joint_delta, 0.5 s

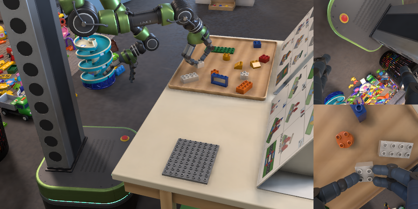R joints -19 8 85 13 -55 158, 545 -35 800, 0 0 -100, -80 -60 0, 21, tips 0 -19 129, 12 19 130, -12 19 131. L joints 11 0 40 12 -109 18, 142 212 592, -50 -10 -86, -74 -47 48, 126, tips 0 75 145, 12 -74 147, -12 -74 147. Torso joints 670. Base. Camera 594 -1336 1478, -14 82 -56, 99 13 -6

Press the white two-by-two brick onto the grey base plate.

R658457584526449461485t500509495i500492497m500492497 L500500500500500500500 B500500500
